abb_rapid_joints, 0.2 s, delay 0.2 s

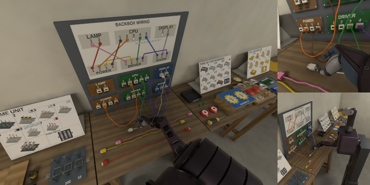R joints 1 23 18 61 86 -46 -26, 450 -321 909, 28 68 -68, 93 -37 2, 17, tips 12 18 104, 13 60 105, 5 36 62, -8 34 55, -18 33 50. Torso joints 901. Base. Head -40 43. Camera 113 -56 1627, 56 -47 -68, -64 -77 0
MoveAbsJ [0.6,23.1,17.6,61.4,86.2,-45.8,-25.7], vmax, fine, tool0;
g_MoveTo 17.3;
Set_thumb [12.5,18.4,104.1];
Set_index [12.7,60.5,105.3];
Set_middle [4.8,36.1,61.7];
Set_ring [-8.3,34.3,55.2];
Set_little [-18.1,32.9,49.9];
Set_torso [900.7];
Set_base [0.0,0.0,0.0];
Set_head [-39.9,43.1];

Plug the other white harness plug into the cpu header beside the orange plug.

MoveAbsJ [1.2,22.0,17.2,60.9,85.8,-44.7,-26.7], vmax, fine, tool0;
g_MoveTo 17.1;
Set_thumb [12.4,18.5,104.1];
Set_index [12.1,60.6,104.6];
Set_middle [4.7,36.3,62.0];
Set_little [-17.9,32.9,49.6];
Set_base [0.0,-0.1,0.0];
